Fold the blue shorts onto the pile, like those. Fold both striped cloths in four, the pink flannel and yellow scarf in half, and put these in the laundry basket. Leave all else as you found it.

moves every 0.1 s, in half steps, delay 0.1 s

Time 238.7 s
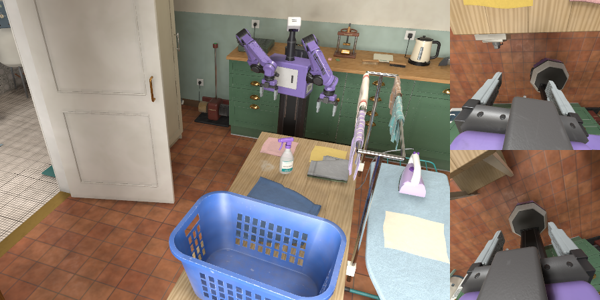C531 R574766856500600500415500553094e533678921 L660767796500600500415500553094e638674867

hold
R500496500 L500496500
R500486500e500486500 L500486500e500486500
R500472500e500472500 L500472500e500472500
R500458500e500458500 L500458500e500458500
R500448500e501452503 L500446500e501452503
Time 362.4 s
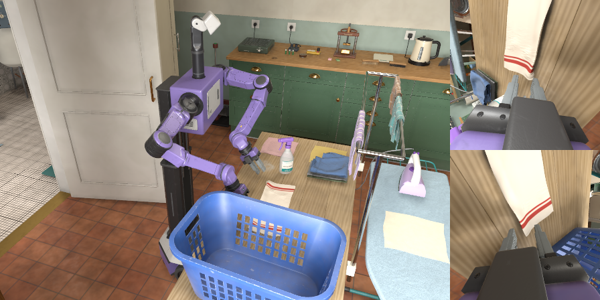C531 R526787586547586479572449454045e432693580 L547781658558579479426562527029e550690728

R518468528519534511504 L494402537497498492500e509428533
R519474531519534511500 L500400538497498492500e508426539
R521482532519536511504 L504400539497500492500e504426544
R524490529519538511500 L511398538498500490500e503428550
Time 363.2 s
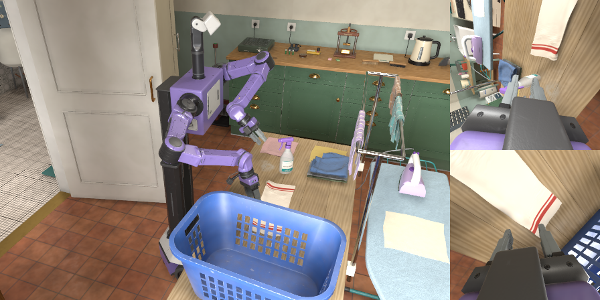C531 R535781597524596483543474414059e448700578 L550741673567570475434572523029e553661748

R542506528513538510504 L543398544495500487500e493450587
R543506526513538510500 L548400544497500488500e491458591
R540506527513538510500 L552404546497500488500e490468594
R537506526513536510500 L551410548497498488500e488478593
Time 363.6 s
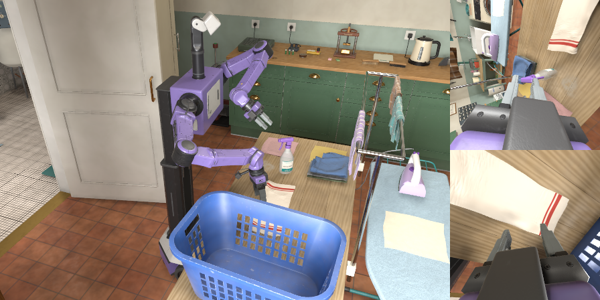C531 R543782603513598487522484404063e461704579 L558722682573563473440577521029e551653765

R533508524511534509503 L550414545495498487500e487488591
R530510521510532507500 L552420544495500487500e484496587
R528512520507530503500 L555424543495500487500e485504585
R526514521507528503500 L560430543497500488500e487512582
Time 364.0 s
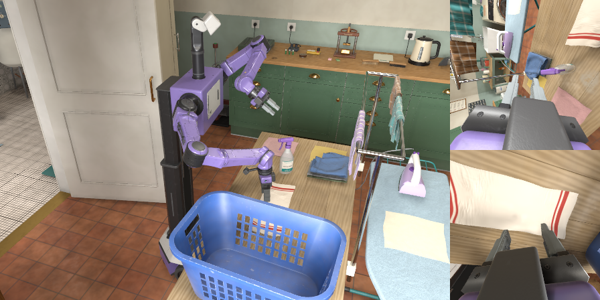C531 R549784607506599492501491400066e470706581 L568707690578556472447583519029e549652782

R524518520507526503500 L564432543497498488500e487518576
R525520518507526503500 L568434543497498488500
R523522517507524503503e528520515 L569438541496500489500
R523522517505524503500 L572442540496500489500
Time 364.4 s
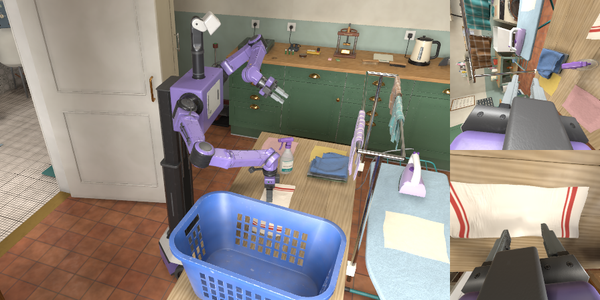C531 R553787610502600496484496401069e477709584 L580695698582550471453587517029e546656796

R521524516505524503500 L576444540496500489500
R519524515505524503500 L578446540496500489500
R516524514505522503500 L575450539496500489500
R511516509504516500500 L549468527
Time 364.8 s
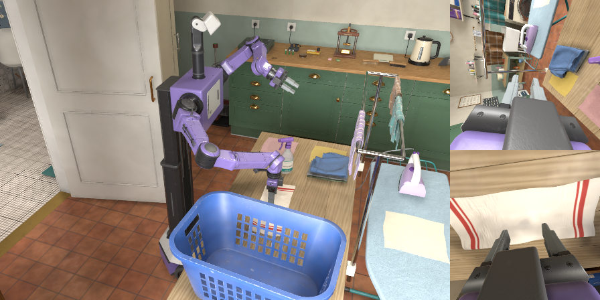C531 R557792613500600499469499405069e482712587 L595684705584544469459590515029e543660806

L523486513
L504496502
hold
hold
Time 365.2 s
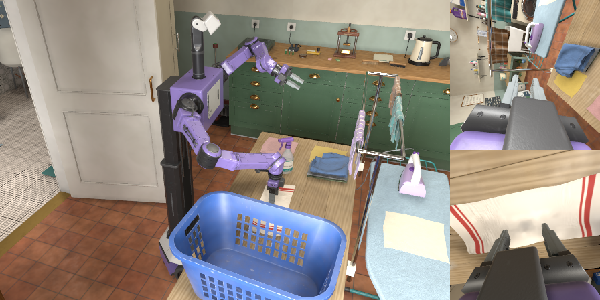C531 R558793614500600500466500406069e482712587 L597682707585543469460590514029e542661807

hold
hold
L500502500
hold
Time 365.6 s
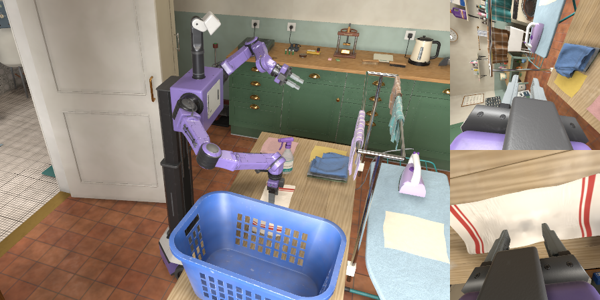C531 R558793614500600500466500406069e482712587 L598683707585543469460590514029e543661807

L499502497
hold
hold
hold
R500514500500498500500
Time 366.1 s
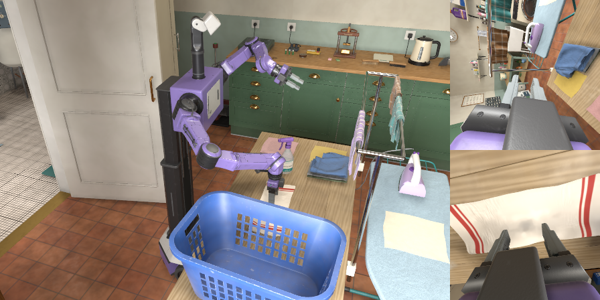C531 R558793614500600500466500406069e482712587 L597683706585543469460590514029e543661807

R502530501500496500497
R502542501500492500500
R500544500500492500500e506524511
R500540500500494500500
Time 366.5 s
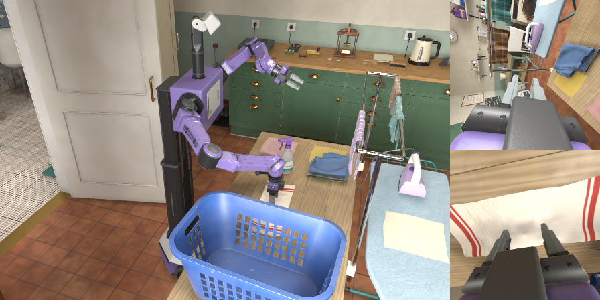C531 R558798614500600500469500405066e483715589 L597683706585543469460590514029e543661807

R500532500
R501522498
R500516500
R500510500
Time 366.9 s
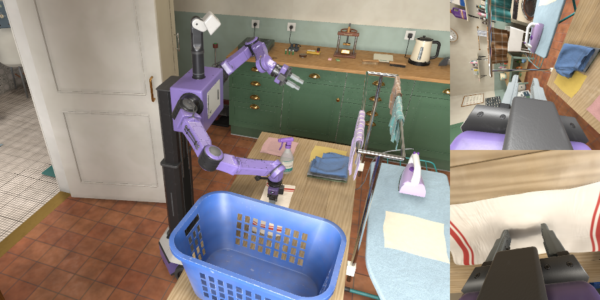C531 R558804614500600500471500404066e484717590 L597683706585543469460590514029e543661807

R499506502
hold
hold
hold
R500502500500500500495
